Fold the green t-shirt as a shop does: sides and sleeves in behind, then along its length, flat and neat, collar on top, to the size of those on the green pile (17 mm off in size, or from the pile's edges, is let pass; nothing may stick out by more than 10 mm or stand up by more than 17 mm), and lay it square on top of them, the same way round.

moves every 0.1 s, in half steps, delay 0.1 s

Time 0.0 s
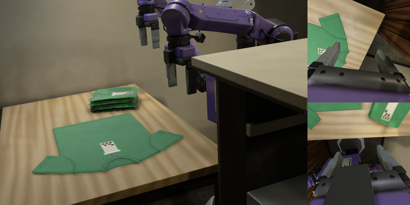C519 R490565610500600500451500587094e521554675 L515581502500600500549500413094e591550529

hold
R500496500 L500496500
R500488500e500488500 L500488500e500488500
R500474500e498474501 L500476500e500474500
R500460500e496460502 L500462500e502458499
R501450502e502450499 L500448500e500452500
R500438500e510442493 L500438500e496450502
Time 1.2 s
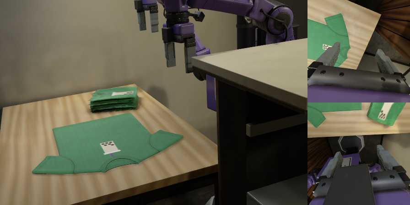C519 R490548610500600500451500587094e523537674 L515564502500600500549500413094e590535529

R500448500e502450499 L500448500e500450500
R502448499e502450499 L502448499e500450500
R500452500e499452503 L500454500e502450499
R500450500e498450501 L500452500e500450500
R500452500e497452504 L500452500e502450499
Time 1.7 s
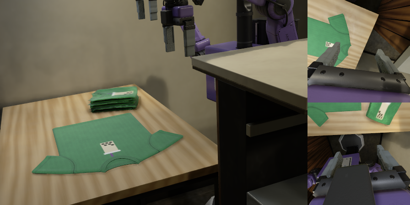C519 R490536610500600500451500587094e523526673 L515552502500600500549500413094e590524529

R500450500e498450501 L500450500e501450502
R501452502e499452503 L500452500e501450502
R501452502e501450502 L501450502e501450502
R500454500e497452504 L501454502e502450499
R500460500e490456507 L500460500e505448497
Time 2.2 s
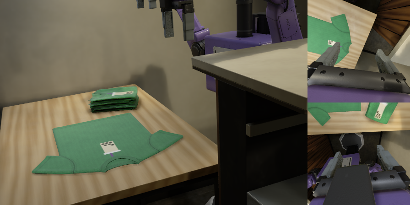C519 R490525610500600500451500587094e523515674 L515541502500600500549500413094e590512529

R500472500e488470508 L500474500e505460497
L500486500e502478499
hold
hold
hold
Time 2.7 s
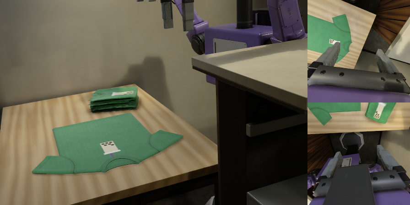C519 R490520610500600500451500587094e521509675 L515536503500600500549500413094e591505529

hold
B501500499
B510500494
B526500486
B542499476
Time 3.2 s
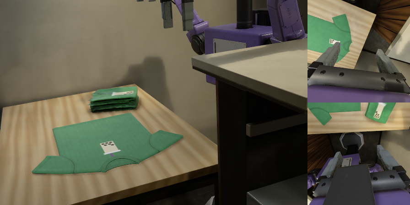C519 R490520611500600500451500587094e520509675 L514535503500600500548500412094e590505528

B552499470
B555498468
B552499471
B542499476
B526500486
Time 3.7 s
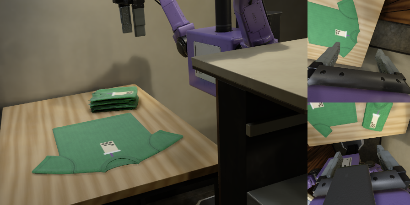C519 R466520609500600500460500592094e505509671 L480536500501600500539500408094e559505518

hold
hold
hold
hold
R495502498
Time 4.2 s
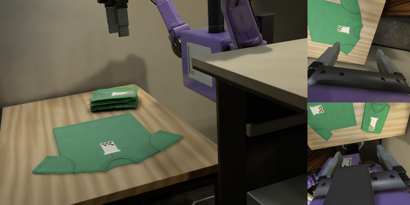C519 R463520610500600500463500593094e501509670 L474535500500600500537500407094e551505516

hold
hold
hold
hold
hold
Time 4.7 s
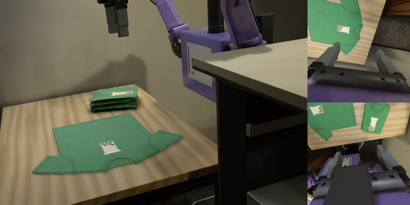C519 R462520610500600500462500593094e501509670 L473536500500600500537500407094e552505516

hold
R494510496500496500500 L497510499500504500500
R488522495500490500496 L495520498500510500496
R480540490500484500500 L488534495500518500500
R471554485500478500496 L481546494500522500495
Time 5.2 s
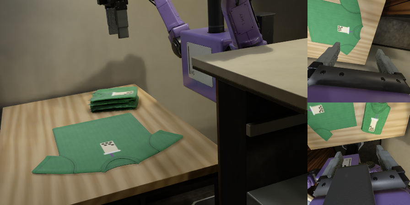C519 R461521609500600500460500592090e499510670 L473537500500600500535500406091e552505516

R461570479500472500500 L476560492500528500500
R455582475500466500496e418560511 L476570492500534500497
R452590474500462500500e416568505 L475576490500538500500
R452592474500462500497e426566503 L472576489500538500496
R452592474500462500500 L472578489500538500500
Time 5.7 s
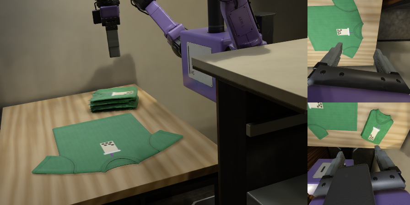C519 R453537605500600500441500581082e484520673 L468551498500600500513500401083e550507511

R452590474500462500496 L472576489501538502496
R452590474498462501500 L473578491501538502500
R452590474498462501496 L473578491500538500496
R452592474498462501500e452572488 L473578491500538500500
R453592476500462500496e454572483 L473576491498538501496
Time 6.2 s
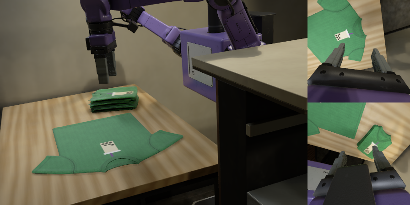C519 R442558599500600500420500559071e471534671 L462568495501600500483500401071e545512504

R453592476500462500500e457572481 L472578489501538502500
R452590474500462500496e464570480 L472576489501538502496
R452592474500462500500e467572478 L474578488501538502500
R452592474500462500496 L475578490498538501496
R452592474498462501500 L473578491498538501500
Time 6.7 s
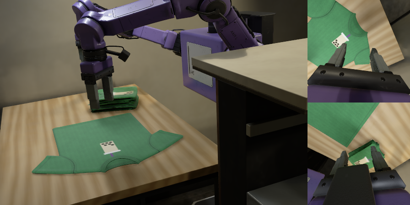C519 R431579593500600500405500533063e461550667 L455586493500600501454501411063e538519499

R452592474498462501497 L473576491500538500497
R452592474498462501500e482570469 L473576491501538502500e468548476
R451590473501462502496e486570467 L472578489501538502496
R451590473501462502500e489570463 L472578489500538500500
R451590473499462503496 L472578489500538500496
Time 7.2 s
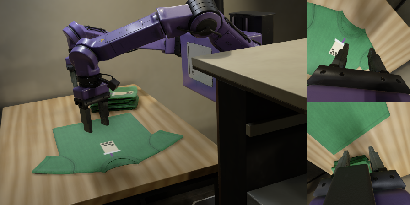C519 R420600588501600500400501503052e456566660 L449604491500600500430501429052e531529494

R452592474498462501500 L473578491498538501500
R453590476498464501497 L473576491499538503497
R458580478501466502500e501552457 L476568492499534503500
R464568480501472502500 L480558492501528502500
R472550483499478503500 L486544494500522500500
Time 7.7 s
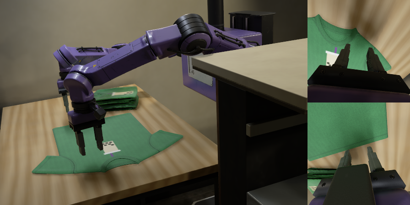C519 R409620582501600500403501474045e456579650 L443621489500600500412500453045e523540492

R479536488499484503500 L489530496500516500500
R488518495 L495518498
L497506499
hold
hold
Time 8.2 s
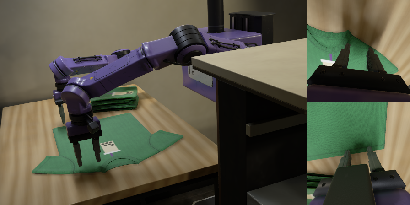C519 R405628580500600500407500463045e456583645 L441628488501600500407501463045e520546492

R500500500500500500500
R500500500
hold
R500502500 L501502502
R500506500 L501506502
R502510499 L501510502
R501514497 L499514503
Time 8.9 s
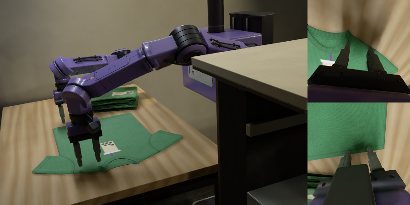C519 R405628580500600500407500463045e456583645 L441628488500600500407500463045e520546492

R501518497 L499518503
R501522497 L499522503
R502522499 L499522503
R502520499 L499520503
R500514500 L499514503
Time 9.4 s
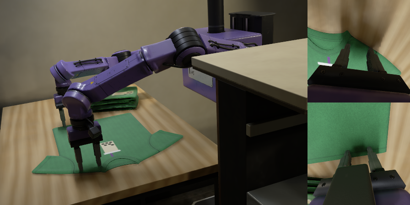C519 R405632579500600500407500463045e456585645 L441633488501600500407501463045e519548492

R500510500500500500497 L501510502
L501504502500500500497
hold
hold
hold
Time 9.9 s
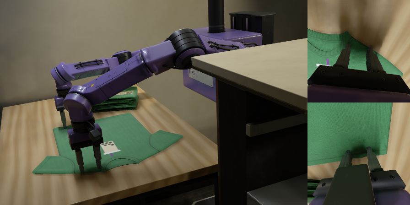C519 R405634579500600500407500463042e456585645 L441634489500600500407500463042e519549492

hold
R500504500500500500503
hold
L500504500500500500503
R500506500499500498497
Re502510499 L500504500500500500497
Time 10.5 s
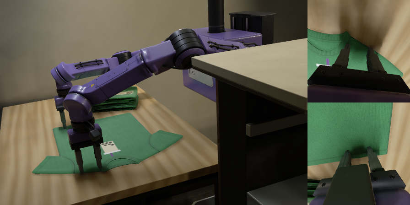C519 R405634579500600500407500463045e456585645 L441634489500600500407500463045e519549492

hold
hold
hold
R500504500500500500493 L497502499500500500493
hold
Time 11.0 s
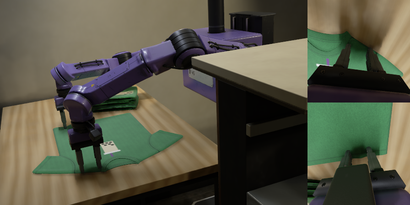C519 R405634579500600500407500463036e456586645 L441634489500600500407500463035e519549492

hold
L500504500
R500506500500500500495 L500504500500500500495
hold
hold
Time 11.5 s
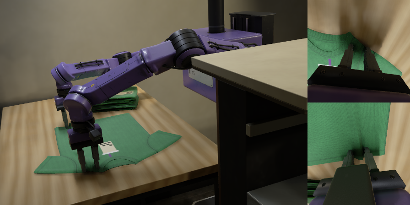C519 R405634579500600500407500463031e456586645 L441634489500600500407500463030e519549492

hold
R499506498502500499495 L499504498500500500495
hold
hold
hold
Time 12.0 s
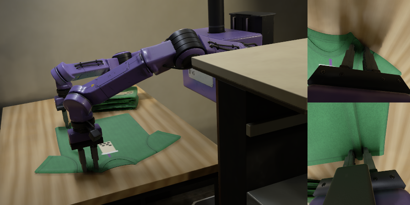C519 R405634579500600500407500463026e456586645 L441634489500600500407500463026e519549492

R498504501500500500495 L500504500500500500495
hold
R500506500500500500494 L500504500500500500494
R500506500
R500506500500500500495 L499504498500500500495
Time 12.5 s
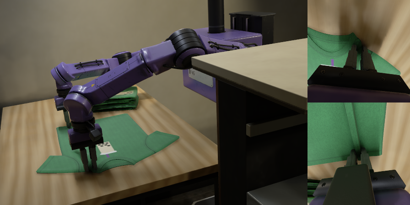C519 R405634579500600500407500463015e456586645 L441634489500600500407500463015e519548492

hold
R500506500499500498496 L499504498500500500496
hold
hold
hold
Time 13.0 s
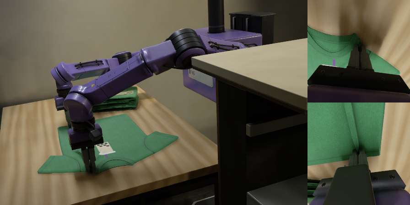C519 R405634579500600500407500463006e456586645 L441634489500600500407500463007e519548492

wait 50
R498502501 L499500498
R498490501e502488499 L499490498e499490498
R500474500e502472499 L499472498e499474498
R500454500e500456500 L500452500e501456497
R502442499e500448500 L503440501e502448499
R502442499e500448500 L503444501e500450500
R500450500e500450500 L500450500e498454501
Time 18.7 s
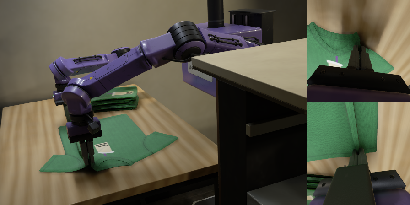C519 R405627579500600500407500463005e456580645 L441627489500600500407500463007e519542492

R500454500e500454500 L500456500e498456501
R498458501e500456500 L498458501e498458501
R500458500e500458500 L500458500e498458501
R501458502e500458500 L500458500e498460501
R500458500e500458500 L500458500e500458500
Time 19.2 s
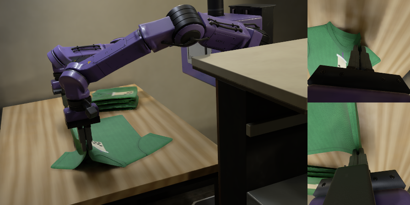C519 R405617579500600500407500463005e456569645 L441617489500600500407500463007e519532492

R500458500e500458500 L500458500e500458500
R500462500e502460499 L500460500e499460498
R502472499e502466499 L502472499e497464499
hold
R500496500
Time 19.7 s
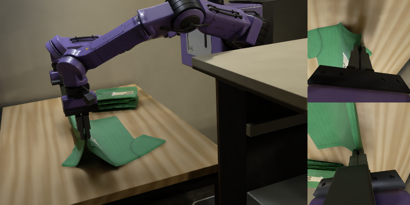C519 R405608579500600500407500463005e456560645 L441607489500600500407500463007e519522492

L500500500
hold
hold
hold
hold
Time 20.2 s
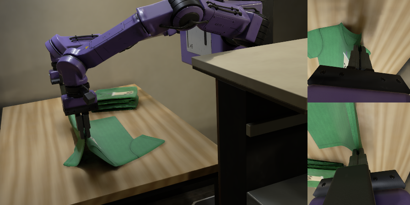C519 R405607579500600500407500463005e457559645 L441607489500600500407500463007e519521492

hold
hold
R500490500499500503500 L500490500
R499478498 L500478500499500503500
R500464496498498505500 L501464497496498506500
R500454496497496508500 L502454495495496507500
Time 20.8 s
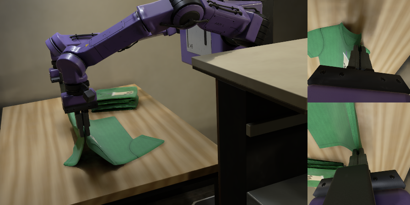C519 R405605579499600499407499463005e456558645 L441605489499600500407499463007e519520492

R498440492495496512500 L501440493494496510500
R497430488495496512500e498480505 L502430490495496512500
R496424482493494512500 L504426489495494512500
R497426479493494512500 L506426486495494512500
R495428476493494512500 L507428483493494512500e537462493
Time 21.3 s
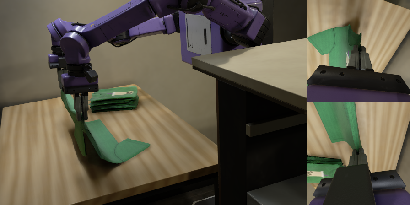C519 R404591576491599495409489460005e456554647 L441591487491599495409490460007e525511491

R495430476493494512500 L506428481493494512500
R494432474495494512500 L508430480493494512500
R496432473494494514500 L507432479495496512500
R495434471494496514500e499476480 L509434478495496512500
R494436470494496514500e499482480 L508436476493494512500
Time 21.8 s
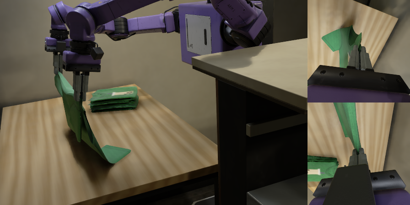C519 R403575571481598489413478456005e455547645 L443575482481598490412478457007e534502490

R495438467493494512500 L511438477493494512500
R494440465494494514500 L512440474493494512500
R493440459492494515500 L513442472493494512500
R493442454492494515500 L515442466492492515500
R492442451492494515500e506478462 L517444463492492515500
